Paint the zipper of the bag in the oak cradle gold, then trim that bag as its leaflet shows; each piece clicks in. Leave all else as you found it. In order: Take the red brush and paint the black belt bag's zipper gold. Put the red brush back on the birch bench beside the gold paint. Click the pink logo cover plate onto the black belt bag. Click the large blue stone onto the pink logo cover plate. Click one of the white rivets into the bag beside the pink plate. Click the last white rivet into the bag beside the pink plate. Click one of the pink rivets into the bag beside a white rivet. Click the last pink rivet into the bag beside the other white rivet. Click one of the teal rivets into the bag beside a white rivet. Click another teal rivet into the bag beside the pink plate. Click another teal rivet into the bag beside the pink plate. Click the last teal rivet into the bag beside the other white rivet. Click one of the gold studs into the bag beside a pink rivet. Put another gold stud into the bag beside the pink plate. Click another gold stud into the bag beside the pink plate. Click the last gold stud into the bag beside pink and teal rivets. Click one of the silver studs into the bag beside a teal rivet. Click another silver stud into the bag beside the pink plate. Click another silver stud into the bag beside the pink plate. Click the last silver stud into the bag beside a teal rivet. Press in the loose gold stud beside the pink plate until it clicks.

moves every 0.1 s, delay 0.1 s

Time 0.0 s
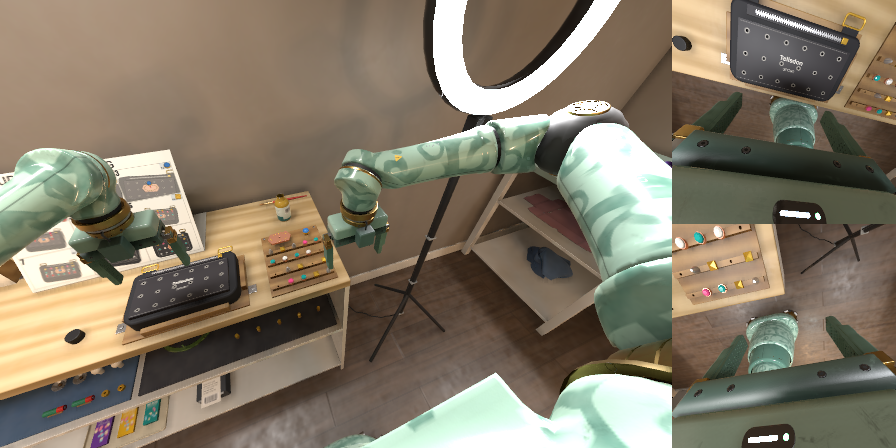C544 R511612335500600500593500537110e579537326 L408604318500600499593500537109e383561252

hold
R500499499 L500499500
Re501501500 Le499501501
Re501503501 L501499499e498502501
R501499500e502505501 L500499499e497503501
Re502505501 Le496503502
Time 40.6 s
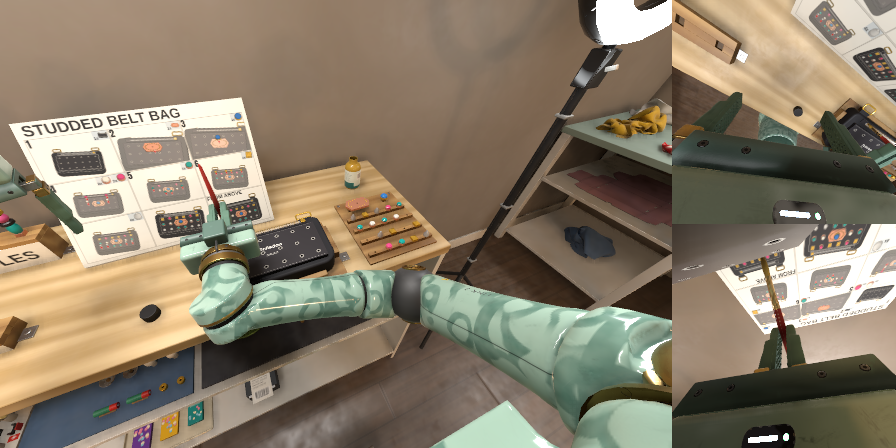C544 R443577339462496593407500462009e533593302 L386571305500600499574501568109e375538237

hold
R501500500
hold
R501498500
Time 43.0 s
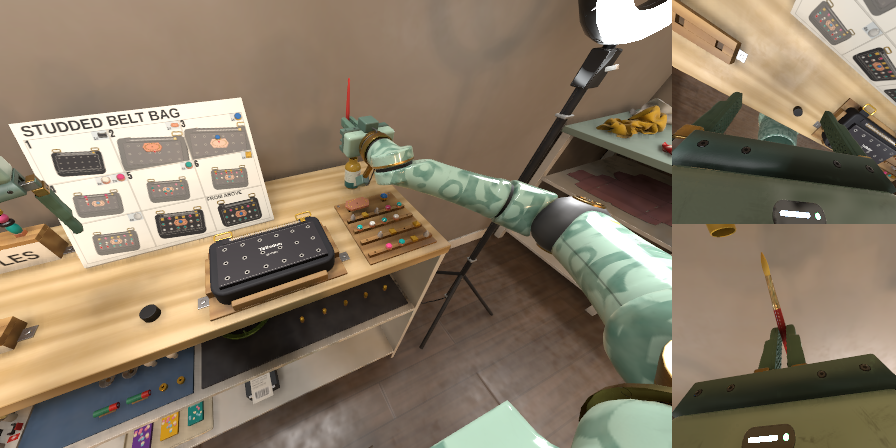C544 R509560404463497593407500462009e590567315 L386571305500600499574501568109e375538237

R512501511
R504500503
hold
R500499499
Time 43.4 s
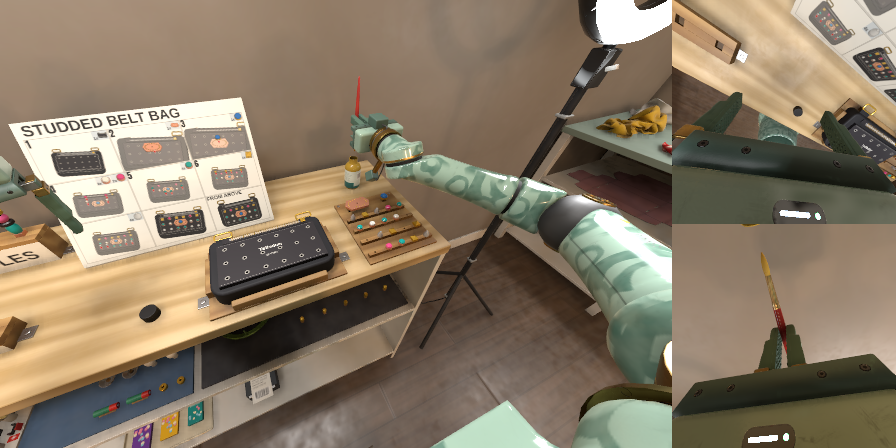C544 R513560409463497593407500463009e592565314 L386571305500600499574501568109e375538237

hold
hold
R500508499
R499517498
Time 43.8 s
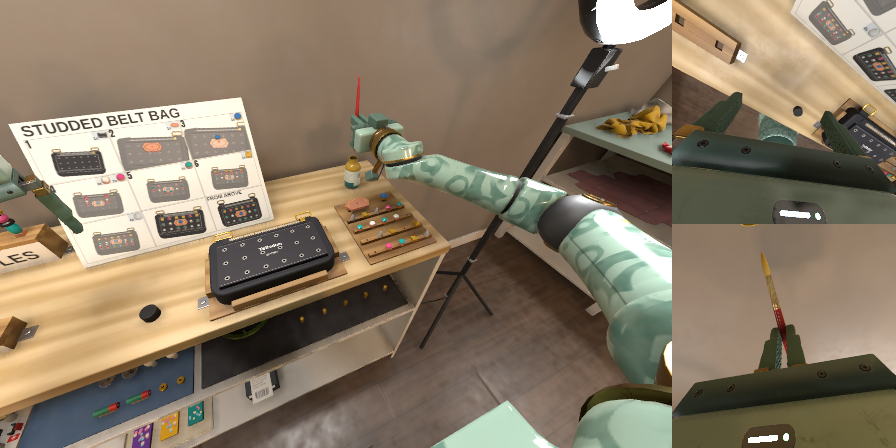C544 R513562408463497593407500463009e591566314 L386571305500600499574501568109e375538237

R499522498
R500525499
R500530500e497513496
R500533500
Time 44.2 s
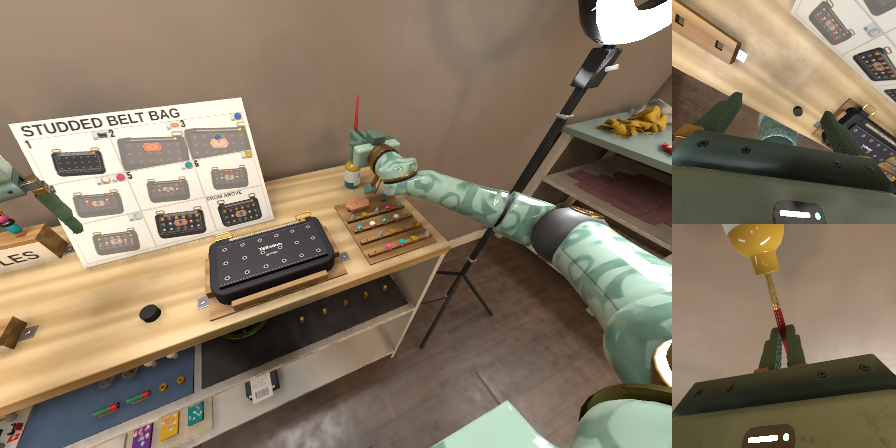C544 R513571408462497593407500462009e591570313 L386571305500600499574501568109e375538237

R501530499
R501524499
R500513499
R500501499
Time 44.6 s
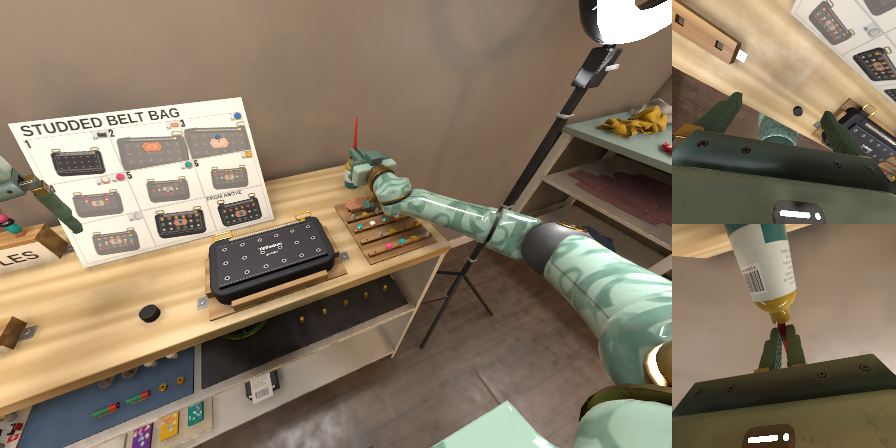C544 R513584408462497593407500462009e588577311 L386571305500600499574501568109e375538237

R500487499
R500473500
R500462500
R500456498
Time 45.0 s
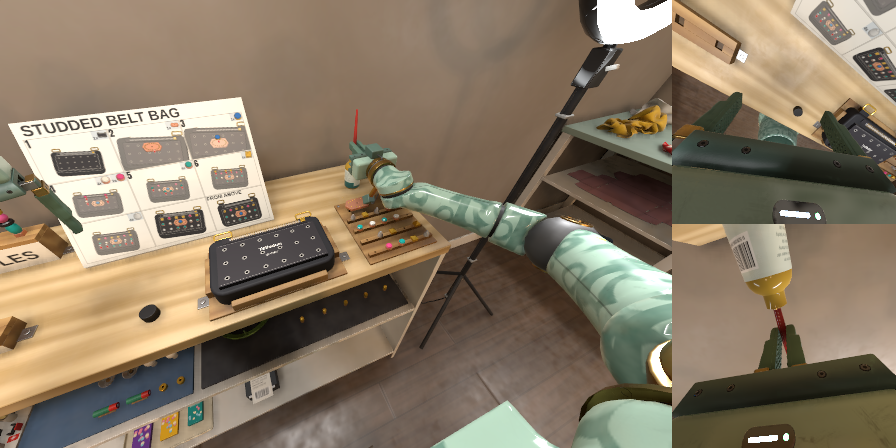C544 R513576408463497593407500463009e589574312 L386571305500600499574501568109e375537237

R496457492
R490463485
R481479474
R475496464
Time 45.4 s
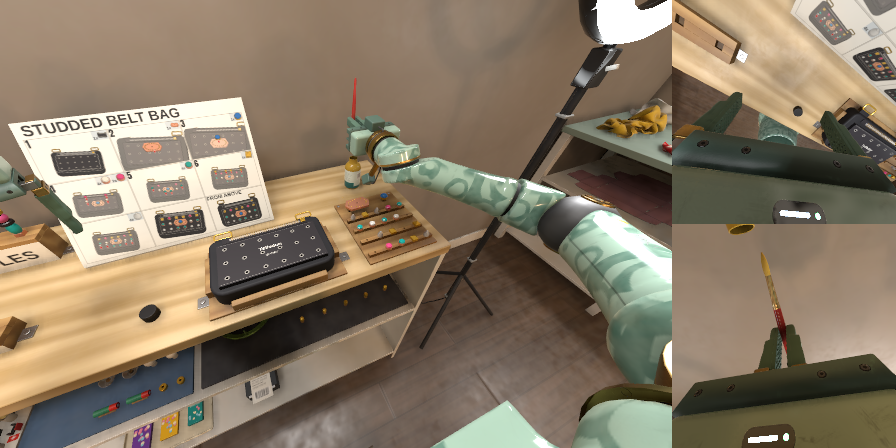C544 R510559404463497593407500463009e592566314 L386571305500600499574501568109e375538237

R472504458
R471505458
R472506458
R472507457e481517500
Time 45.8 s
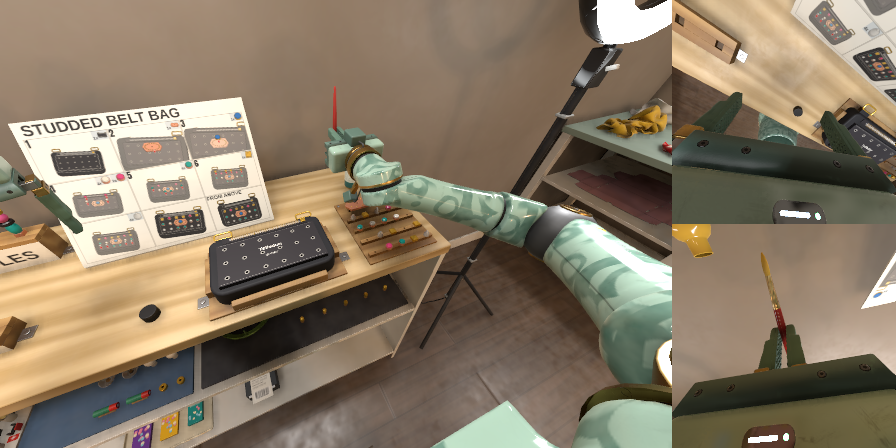C544 R498561386462497593407500462009e588571314 L386571305500600499574501568109e375538237

R472507457
R472508457
R472508457
R473508459
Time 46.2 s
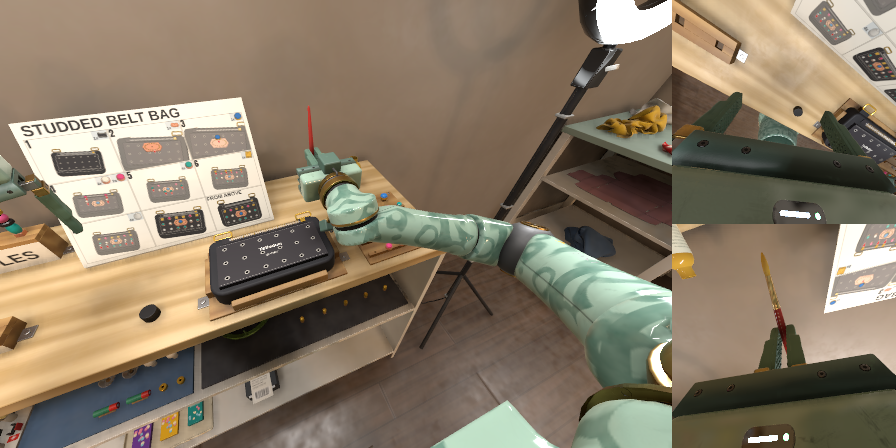C544 R485564367462497593407500462009e578579314 L386571305500600499574501568109e375538237

R478511465
R484516474
R491521486
R497522495
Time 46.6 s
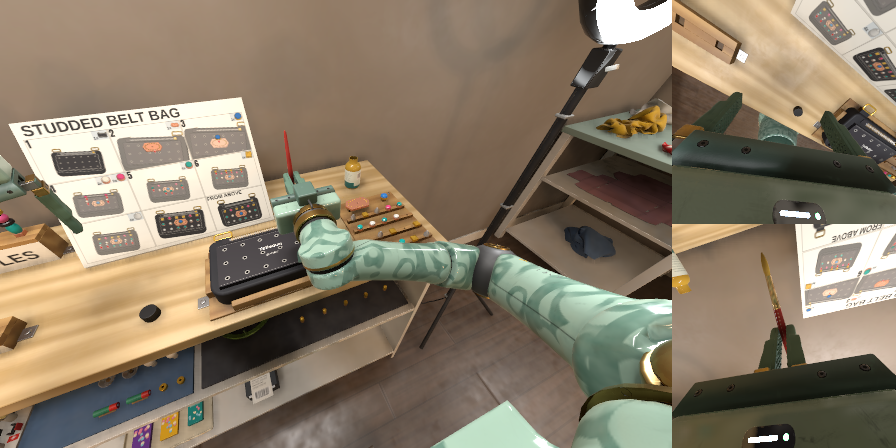C544 R477570353462497593407500462009e567589310 L386571305500600499574501568109e375538237

R499518499
R500511500
hold
hold
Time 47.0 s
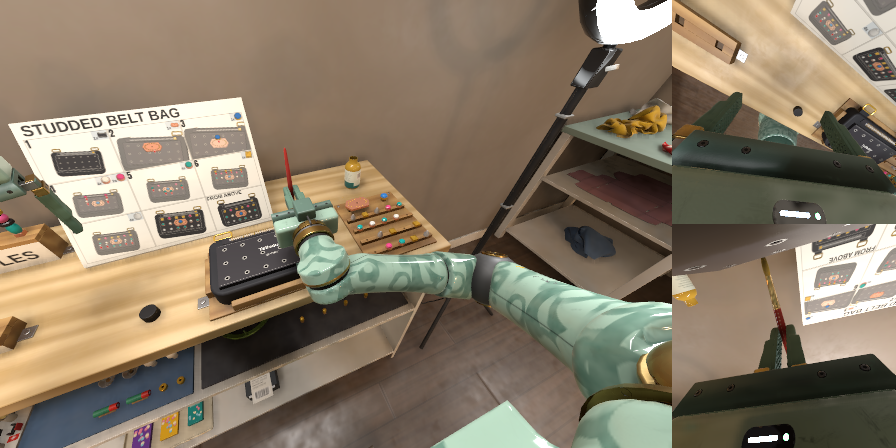C544 R476577353462496593407500462009e567592308 L386571305500600499574501568109e375538237

hold
hold
R503500500
R504500501
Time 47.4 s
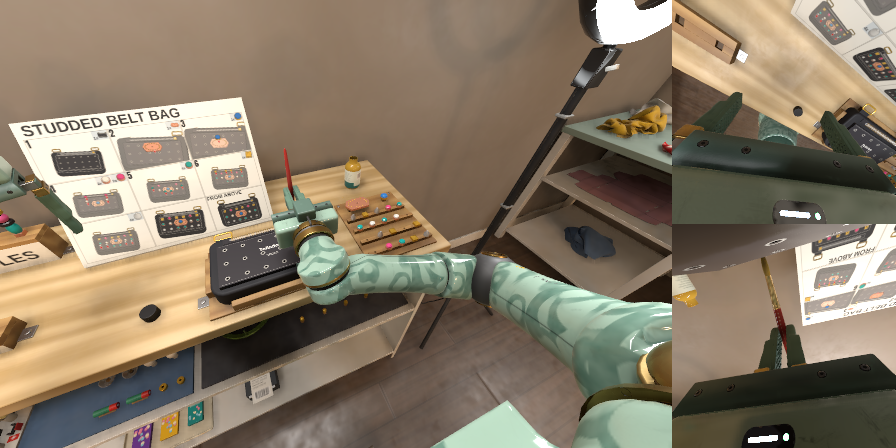C544 R476577353462496593407500462009e567592308 L386571305500600499574501568109e375538237

R499500499e499498502
R494500497e493499502
R491500496
R490500496
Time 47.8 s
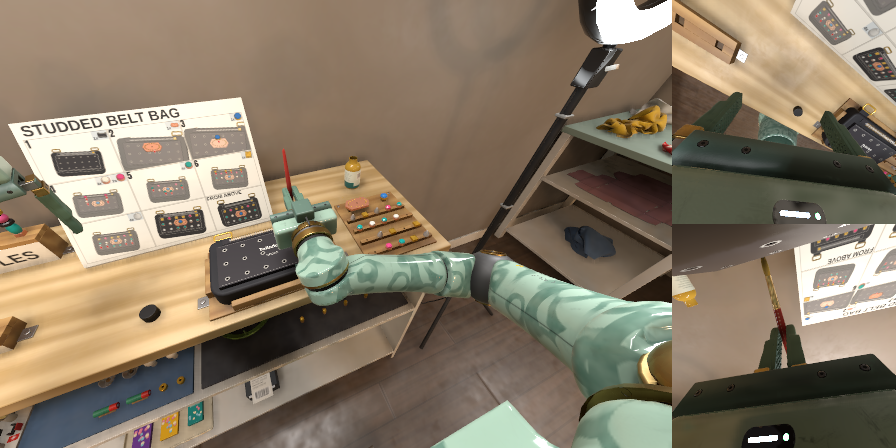C544 R474577352462497593407500462009e566591308 L386571305500600499574501568109e375538237

R491500496
R491500496
R491500496
R490500495
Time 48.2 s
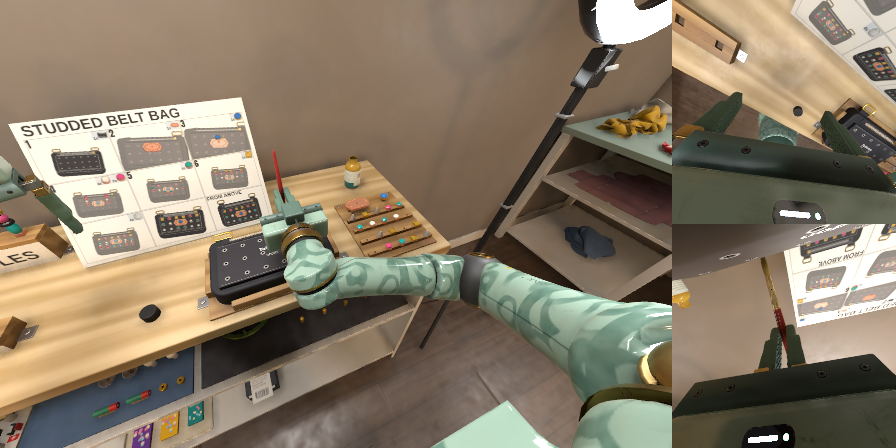C544 R471577351463496593407500462009e562592308 L386571305500600499574501568109e375538237

R490500495
R491500496
R491500496
R491500496
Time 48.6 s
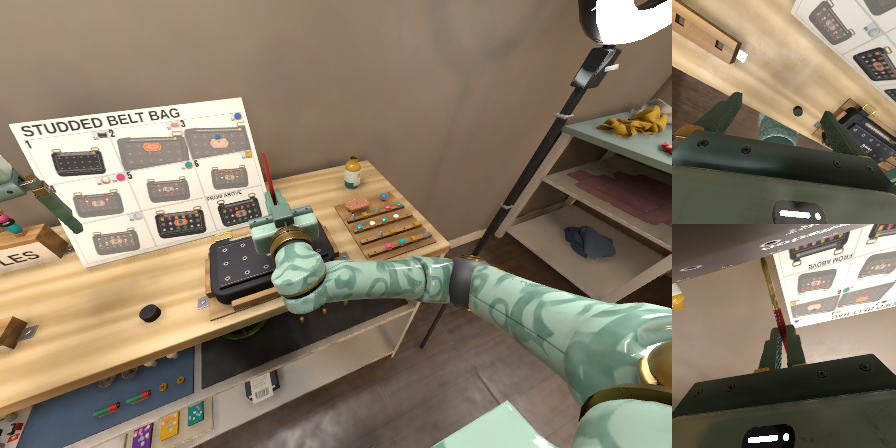C544 R466577349462497593407500462009e557593307 L386571305500600499574501568109e375538237

R491500496
R491500496
R490500495
R491500496
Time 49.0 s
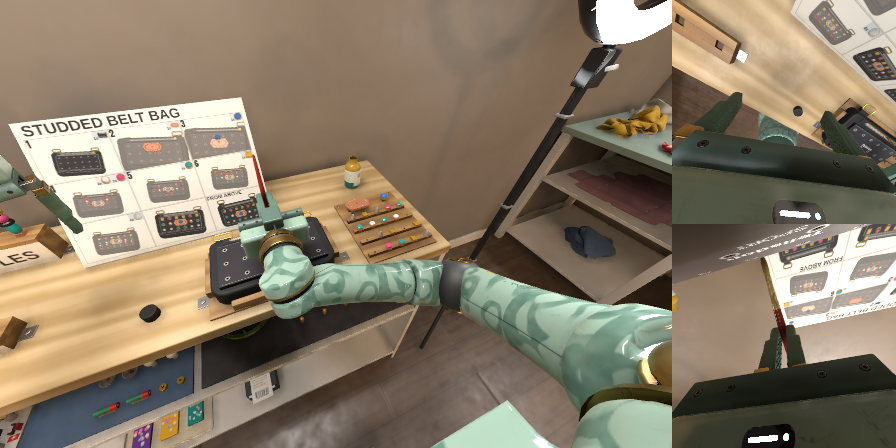C544 R463577347462497593407500462009e553594306 L386571305500600499574501568109e375538237

R491500496
R491500496
R490500496
R491500496
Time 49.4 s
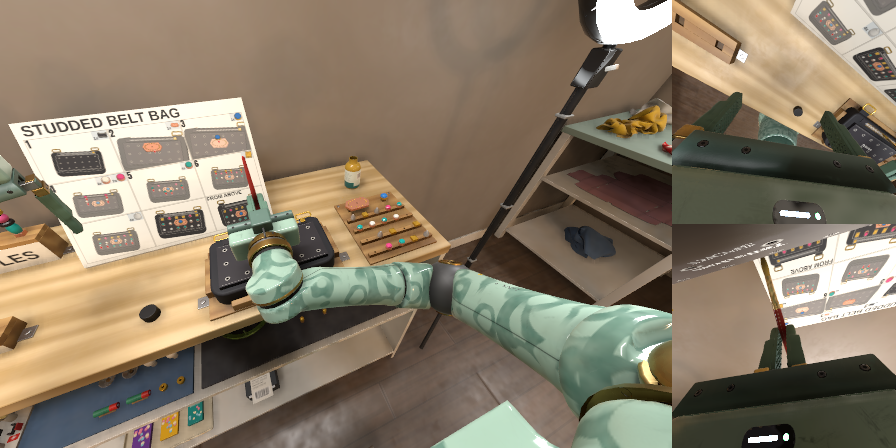C544 R458577346462497593407500462009e549595305 L386571305500600499574501568109e375538237

R491500495
R491500496
R491500496
R491499496
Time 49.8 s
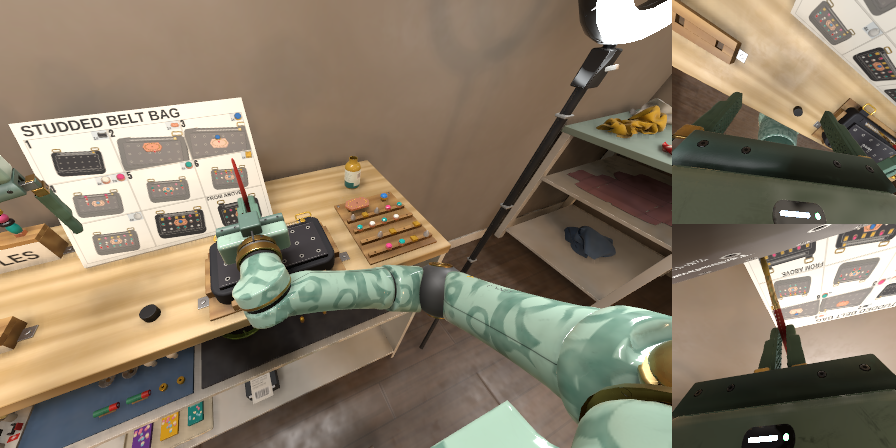C544 R454577344462496593407500462009e545595304 L386571305500600499574501568109e375538237

hold
R498500499
hold
hold
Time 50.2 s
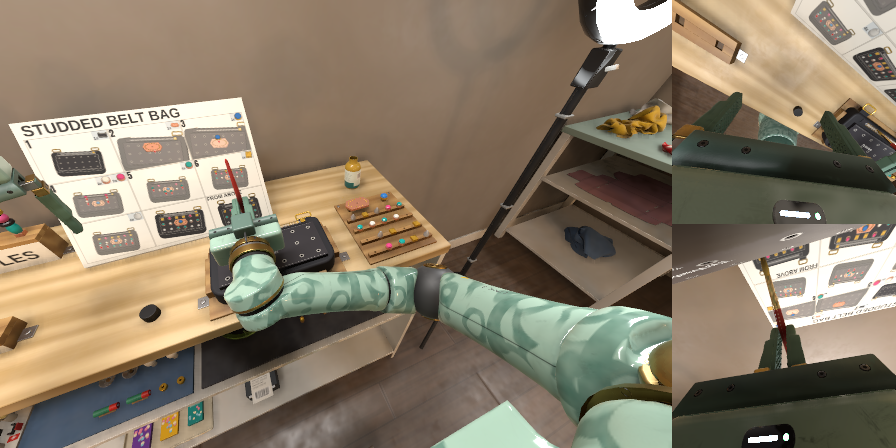C544 R452577343462496593407500462009e542595304 L386571305500600499574501568109e375538237

R496500498
R493500496
R491500496
R490500496
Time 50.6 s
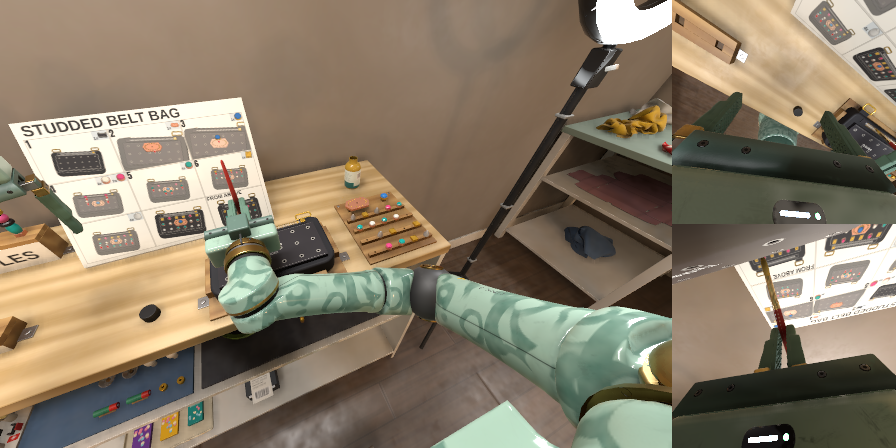C544 R450577342462496593407500462009e541595303 L386571305500600499574501568109e375538237

R491500496
R491500495e491497499
R491500495
R491500496
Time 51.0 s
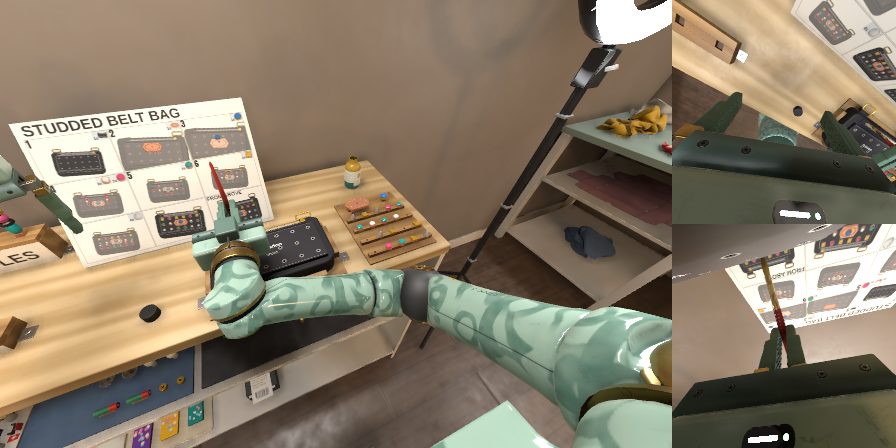C544 R446577341462497593407500462009e536594302 L386571305500600499574501568109e375538237

R490500496
R492500496
R498500498
R503499501
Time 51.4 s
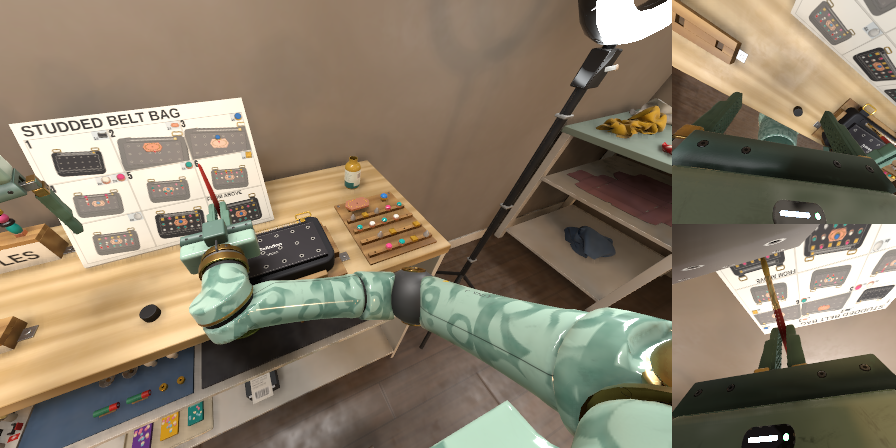C544 R442577339462497593407500462009e533594301 L386571305500600499574501568109e375538237

R504494502
R503488501
R504480503
R509476508
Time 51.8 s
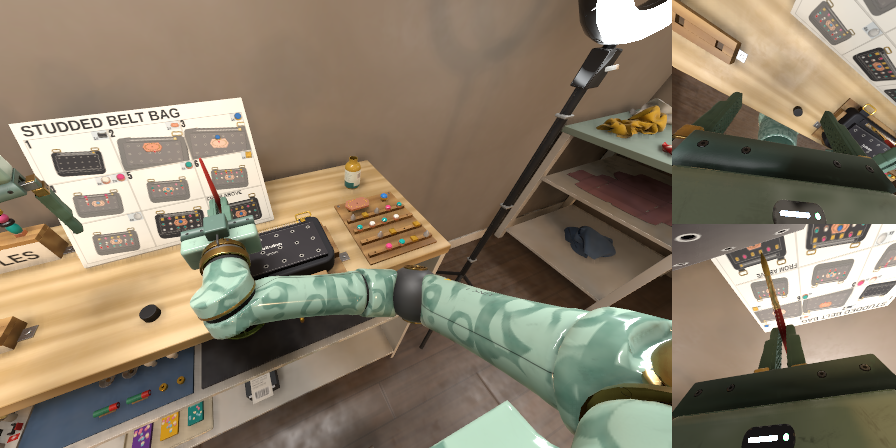C544 R444574340462497593407500462009e533594302 L386571305500600499574501568109e375538237

R520480519
R530487529
R535490534
R536491535e539486519
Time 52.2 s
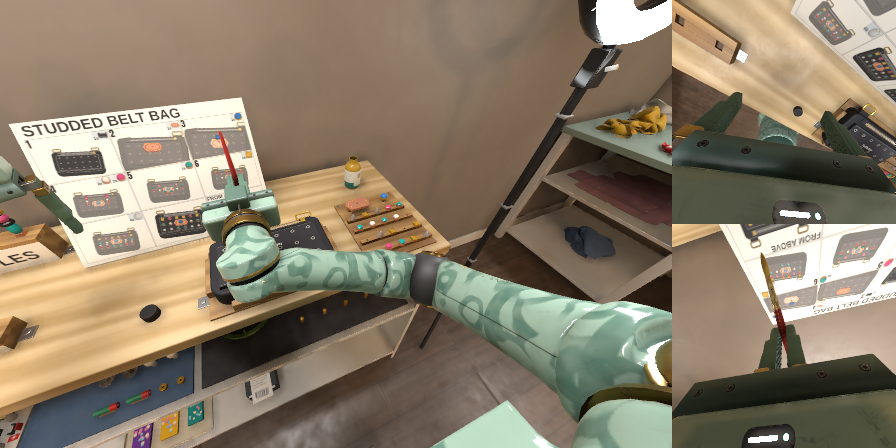C544 R455566352462497593407500462009e544589309 L386571305500600499574501568109e375538237

R535491534
R533491532
R526494525
R518496517
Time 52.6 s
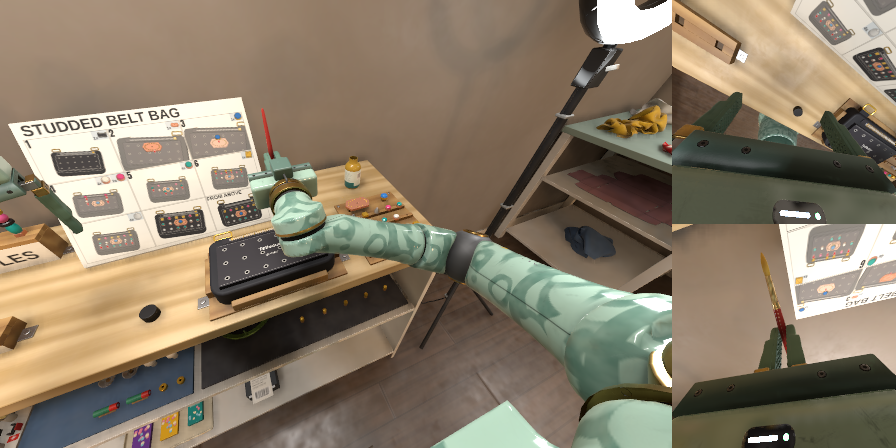C544 R469563366462497593407500462009e559583315 L386571305500600499574501568109e375538237

R509497508
R503499502
hold
hold
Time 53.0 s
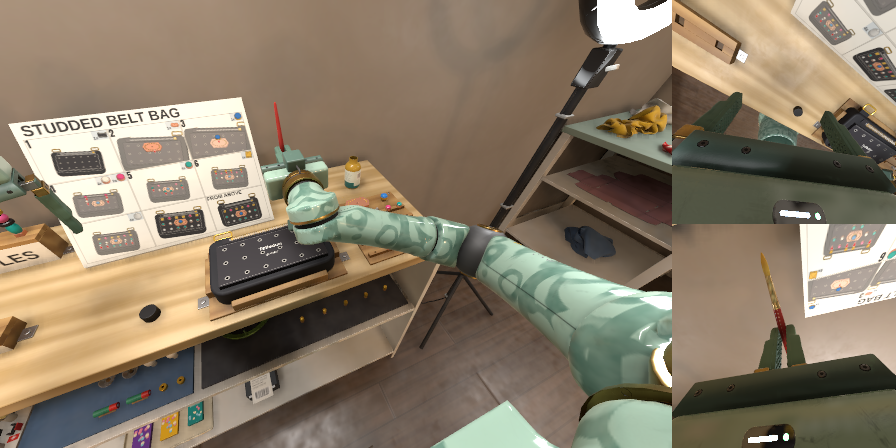C544 R472562368462497593407500462009e562582315 L386571305500600499574501568109e375538237

hold
R509498508
R519497518
R529496527
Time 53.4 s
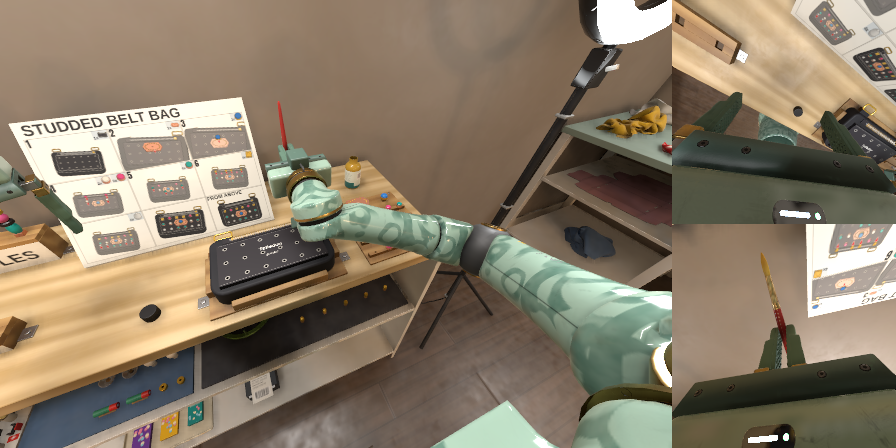C544 R474562371463497593407500463009e564582315 L386571305500600499574501568109e375538237

R535495532
R537495534
R537495534
R537495535
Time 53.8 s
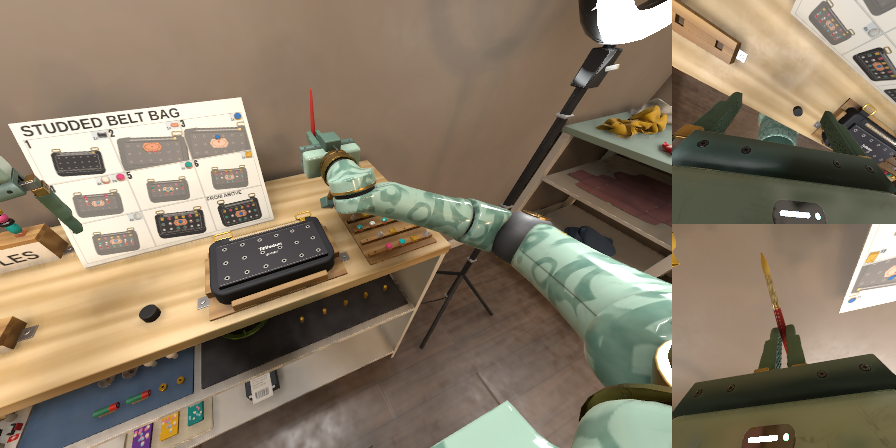C544 R489560385463497593407500463009e577575316 L386571305500600499574501568109e375538237

R537497535e526481498
R537499535
R536501534
R529502528
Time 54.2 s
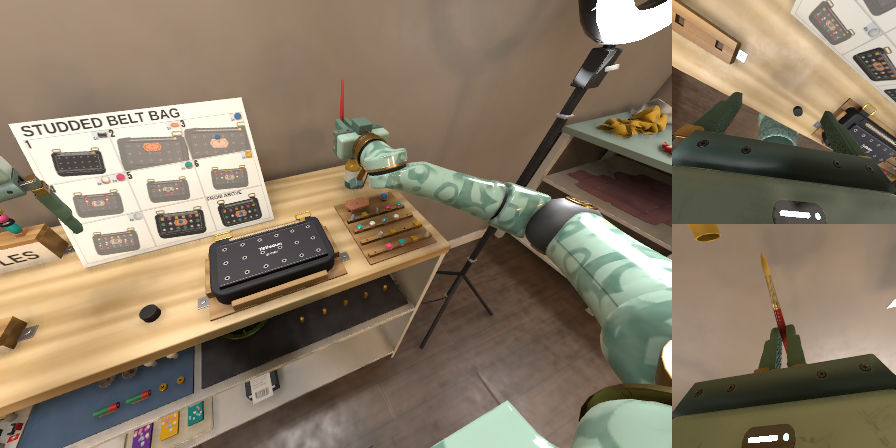C544 R505559401463497593407500463009e588568315 L386571305500600499574501568109e375538237

R521501520
R511501510
R504500502
hold
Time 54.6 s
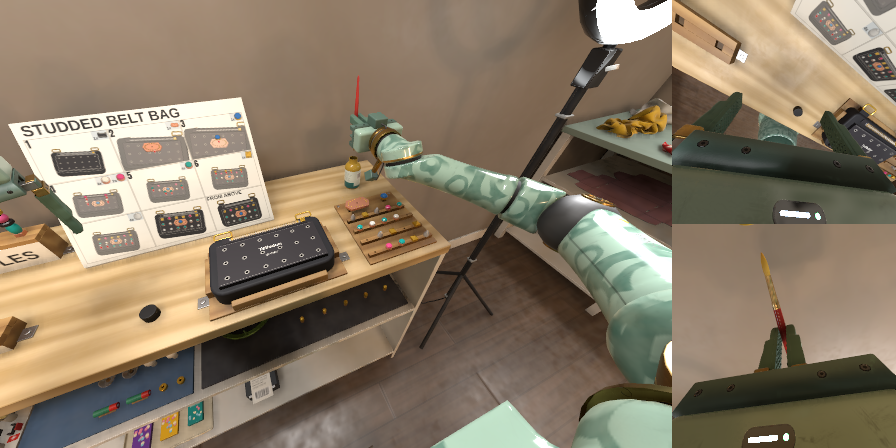C544 R513560408462497593407500462009e591565314 L386571305500600499574501568109e375538237

hold
R500508499
R500518498
R501522499
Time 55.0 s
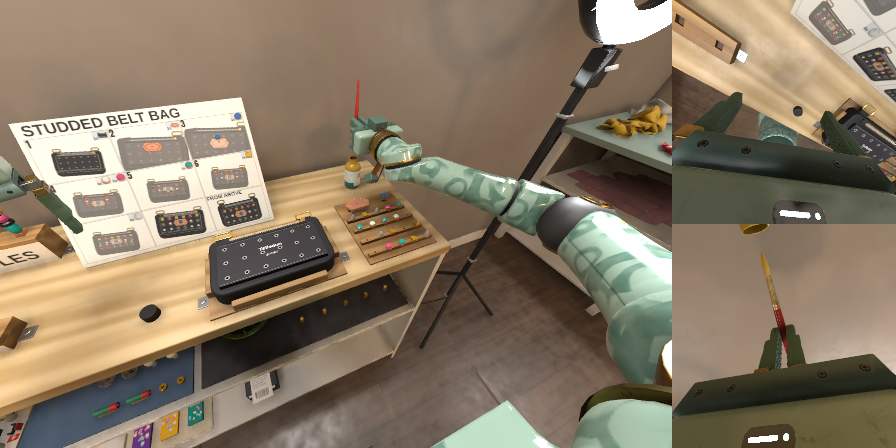C544 R513563408463497593407500463009e591566314 L386571305500600499574501568109e375538237

R501525499
R500530499
R500533500
R500530500
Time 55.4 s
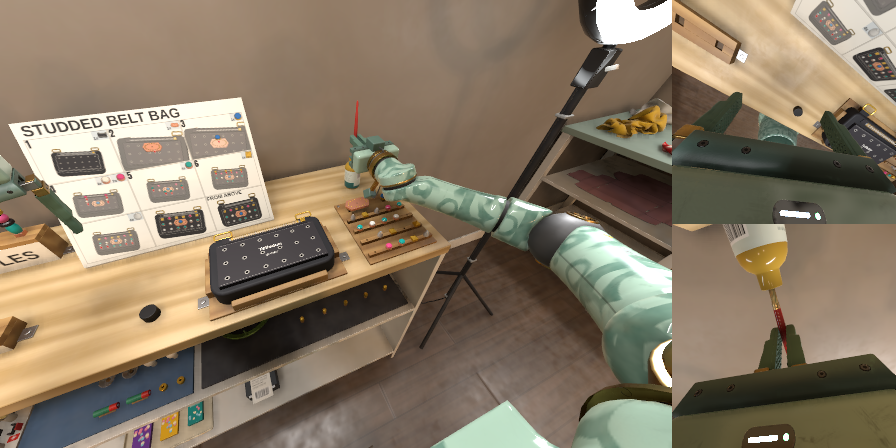C544 R513575408463497593407500462009e590572312 L386571305500600499574501568109e375538237

R500524499
R500513499
R500502499
R501487499
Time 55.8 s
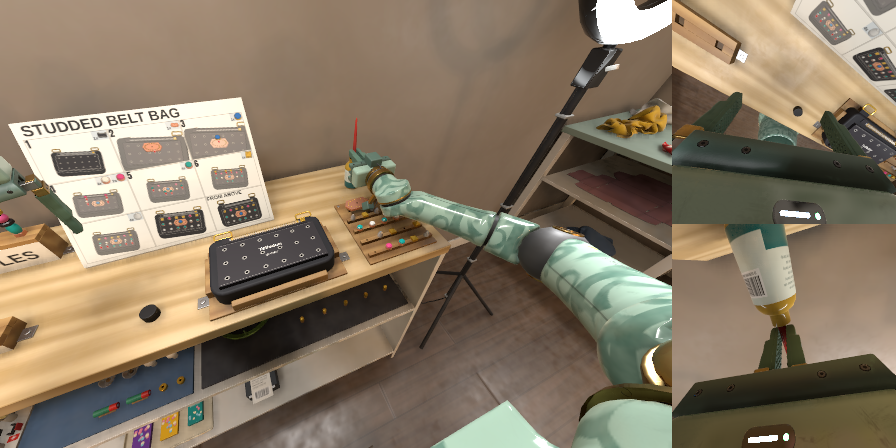C544 R513584408462497593407500462009e588578310 L386571305500600499574501568109e375538237

R501473499
R500462500
R499456499
R495457493
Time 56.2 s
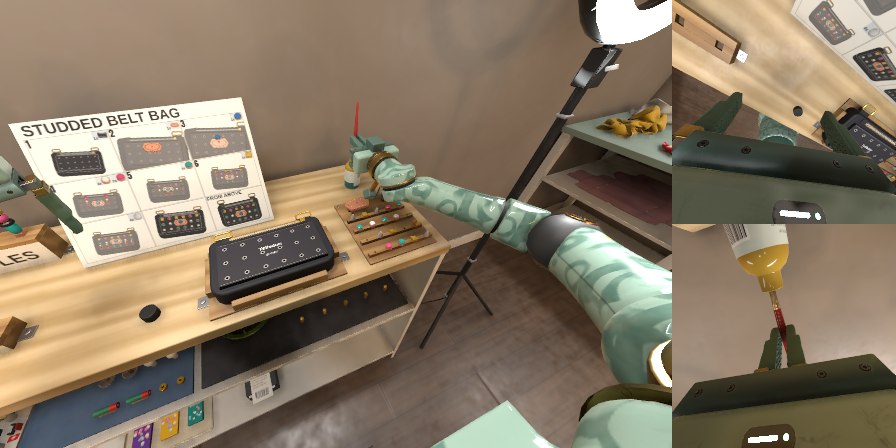C544 R513571408463497593407500463009e590573312 L386571305500600499574501568109e375538237

R490463485
R481479474
R474496464
R471504459e490511500
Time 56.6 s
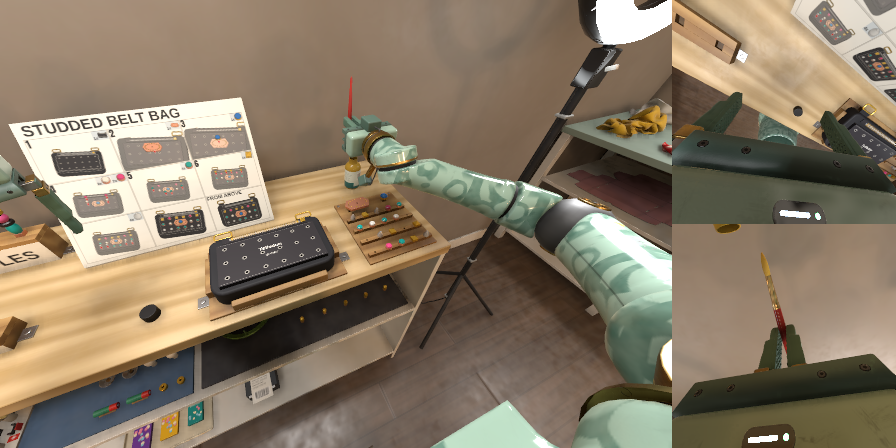C544 R505559397462497593407500462009e590568314 L386571305500600499574501568109e375538237

R472505458
R472506457
R472507457
R472507458
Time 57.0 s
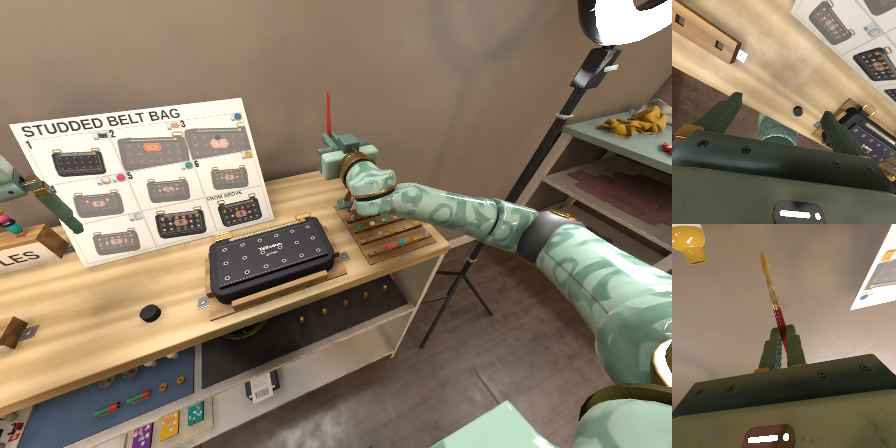C544 R494562381462497593407500462009e585573314 L386571305500600499574501568109e375538237

R472507458
R472507457
R473508459
R478512465
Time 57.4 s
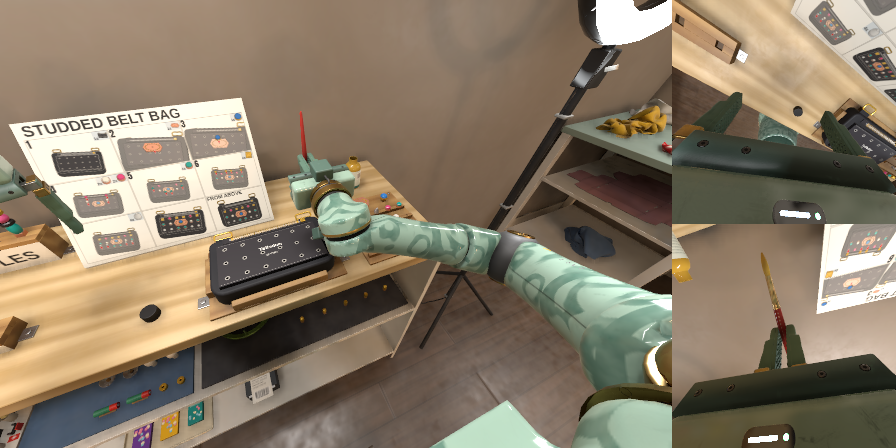C544 R482565362462497593407500462009e574583312 L386571305500600499574501568109e375538237

R483517474
R491521486
R497522495e501506496
R500517499
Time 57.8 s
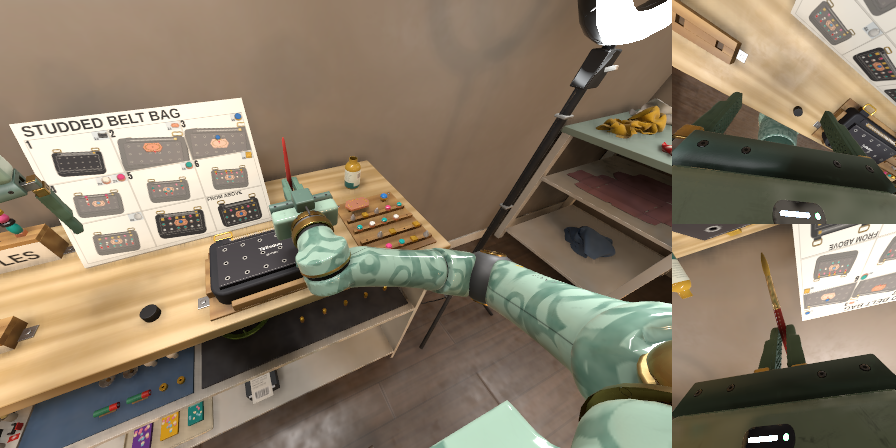C544 R476574353462497593407500462009e567591308 L386571305500600499574501568109e375538237

R500511500
R500505500
hold
hold
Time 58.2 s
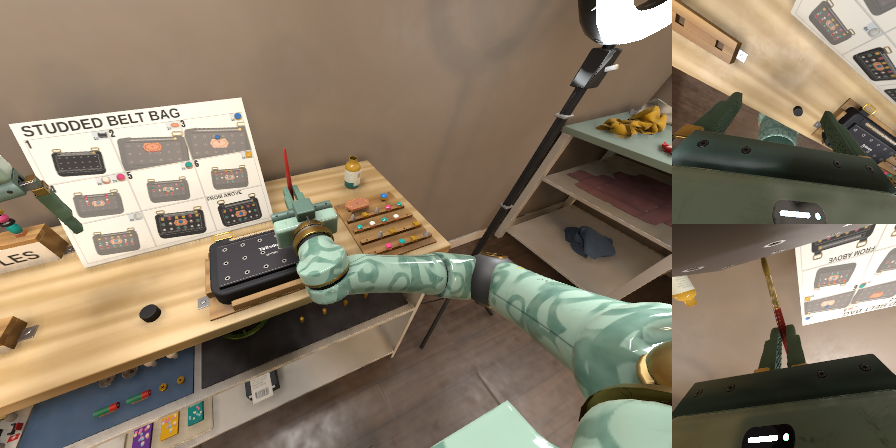C544 R476577353462496593407500462009e567592308 L386571305500600499574501568109e375538238

hold
R498501499
R496501497
R494501497
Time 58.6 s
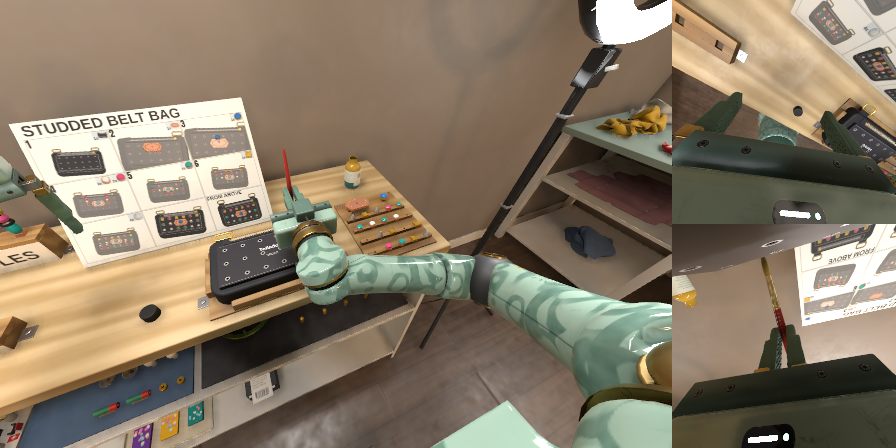C544 R475577353463496593407500463009e566592307 L386571305500600499574501568109e375538237

R494501497
R494501497
R493501497
R493501497
